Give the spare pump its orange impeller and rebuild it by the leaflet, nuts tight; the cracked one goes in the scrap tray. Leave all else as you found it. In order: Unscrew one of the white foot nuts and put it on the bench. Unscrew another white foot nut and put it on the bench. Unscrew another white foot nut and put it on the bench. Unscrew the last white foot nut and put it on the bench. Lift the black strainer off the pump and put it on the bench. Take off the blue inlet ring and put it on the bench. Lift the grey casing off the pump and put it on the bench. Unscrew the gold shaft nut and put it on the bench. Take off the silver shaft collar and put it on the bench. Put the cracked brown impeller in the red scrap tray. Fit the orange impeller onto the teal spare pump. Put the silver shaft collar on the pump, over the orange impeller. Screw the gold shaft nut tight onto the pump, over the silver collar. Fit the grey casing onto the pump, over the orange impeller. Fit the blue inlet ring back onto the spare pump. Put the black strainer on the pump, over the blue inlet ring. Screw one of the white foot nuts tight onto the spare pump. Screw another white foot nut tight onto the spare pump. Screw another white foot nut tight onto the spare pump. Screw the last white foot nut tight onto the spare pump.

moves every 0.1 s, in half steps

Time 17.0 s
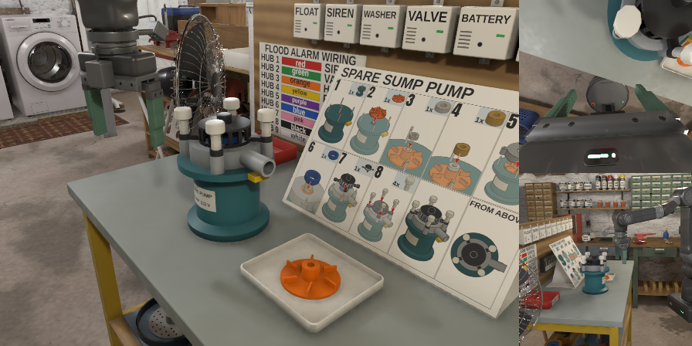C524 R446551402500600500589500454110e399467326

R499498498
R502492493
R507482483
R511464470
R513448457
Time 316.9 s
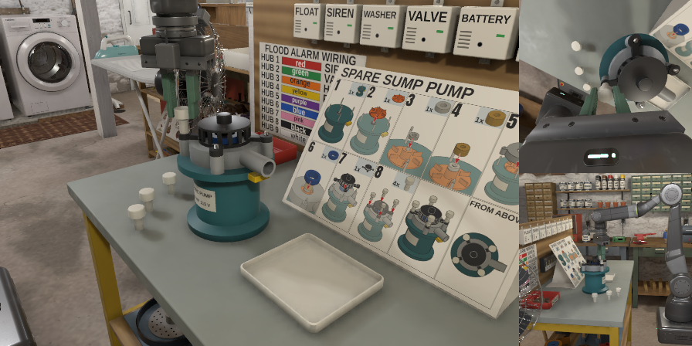C524 R465547420500600500593500464028e385465380

R497498496500610500500
R497498496500612500500
R497498496500612500500
R496498498500610500500
R496498498500610500500
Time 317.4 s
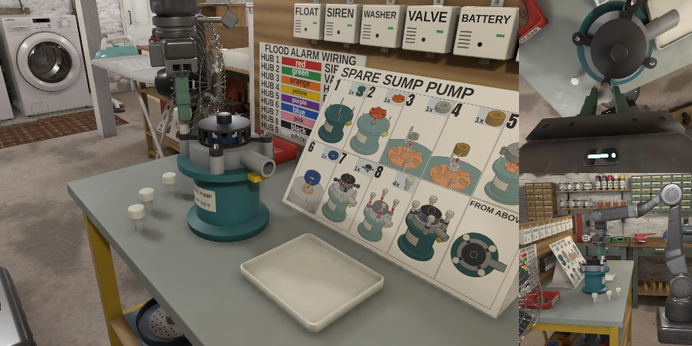C524 R465547420500600500527500404028e385465380

R496498498500610500500
R496498498499610502500
R496498498499610502500
R496498498500610500500
R496498500500610500500
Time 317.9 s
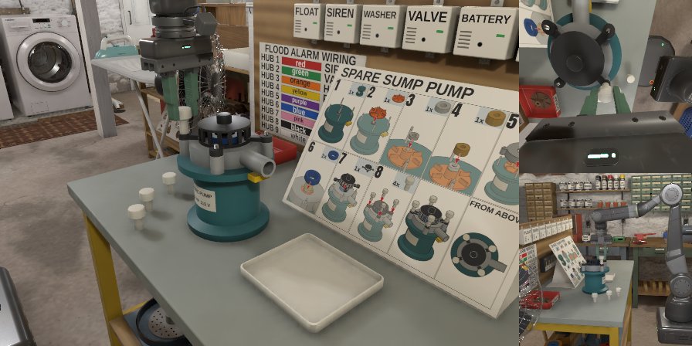C524 R465547420500600500431501427028e385464380

R496498500499612502500
R496498500500612500500
R497498501500610500500
R497498501500610500500
R497498501502610501500
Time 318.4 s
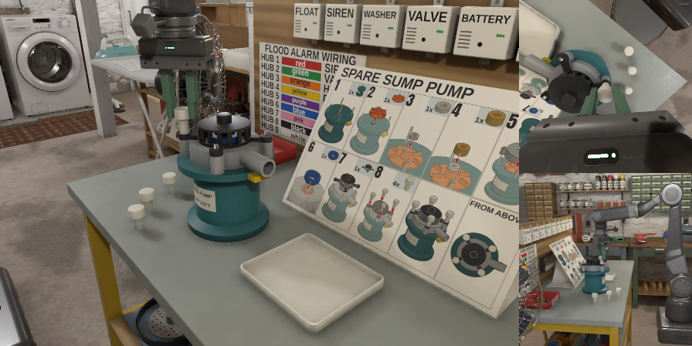C524 R465547420500600500403501522028e385465380

R497498501502602501510
R497498501500564500508
R498498499500524500500
hold
R500498500502492501500
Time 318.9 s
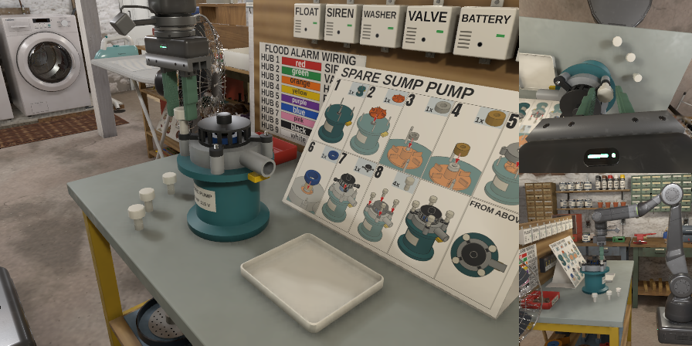C524 R465547420500600500425500566036e384464380

R500498500502454501500
R498500499500412500500
R498500499500392500500
R498498499500388500500
R500498500500388500500
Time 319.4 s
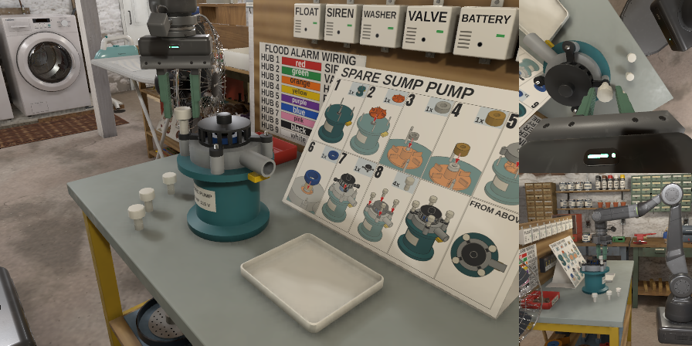C524 R465547420500600500401500486036e385464380

R500500500500388500500
R498500499500388500500
R498500499500388500500
R498498499500388500500
R500500500500388500500
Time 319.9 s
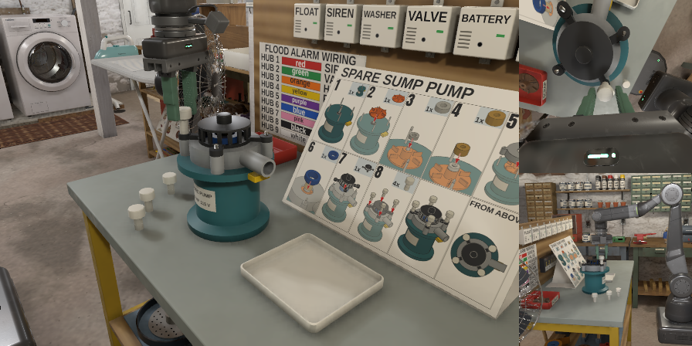C524 R465547420500600500463500407036e385464380

R498500499500388500500
R498500499500396500500
R498498499500436500500
R500498500500476500500
hold
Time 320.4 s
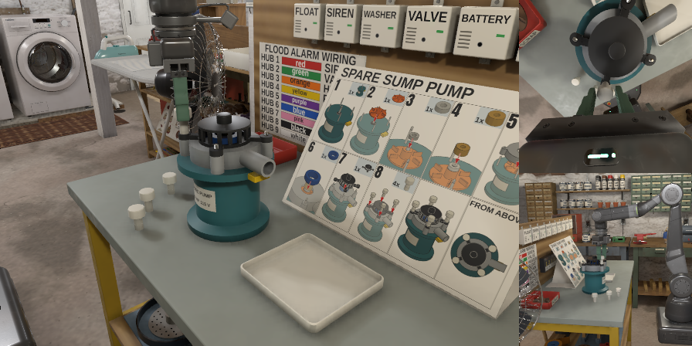C524 R465547420500600500523500403036e385465380

R498500499500500500483
hold
hold
hold
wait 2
R500498500500508500500
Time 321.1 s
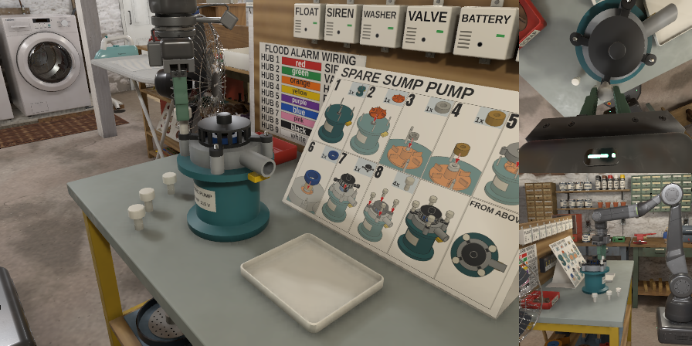C524 R465547420500600500522500403028e385464380

R500498500500544500500
R500498500500582500500
R498498499500600500500
R499498497500604500500
R499498497500604500500
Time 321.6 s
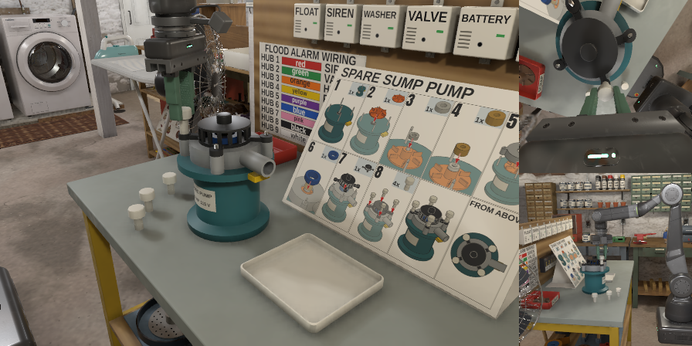C524 R465547420500600500454500411028e384464380

R499498497500604500500
R499498497500604500500
R499498497500604500500
R499498497500604500500
R497498496500604500500
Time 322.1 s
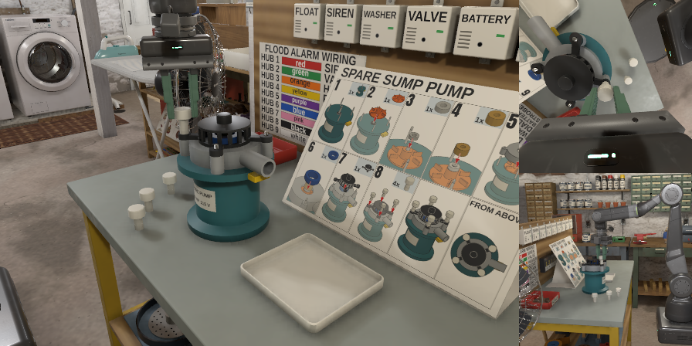C524 R465547420500600500401500488028e385464380

R497498496500606500500
R497498496500602500500
R497498496500582500500
R496498498500560500500
R498498499500534500500
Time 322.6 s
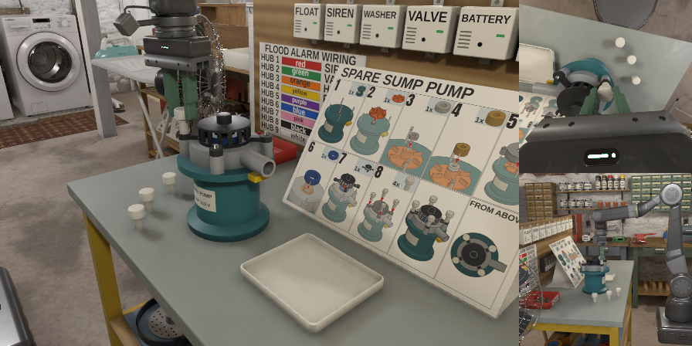C524 R465547420500600500421500562029e385464380

R498498499
hold
hold
R498498499500502500511
hold
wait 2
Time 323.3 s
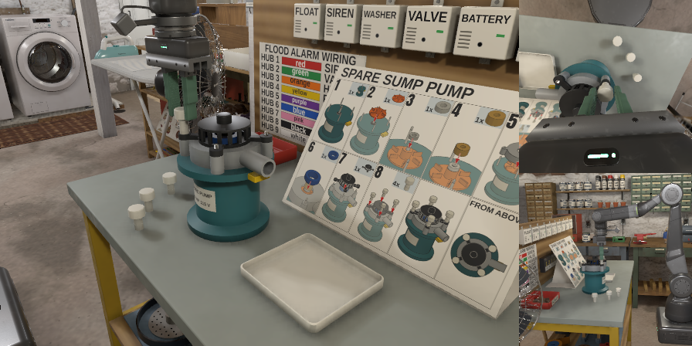C524 R465547420500600500424500566039e385464380

hold
hold
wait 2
R498480499
R498460499500494500500
R490456502500470500500
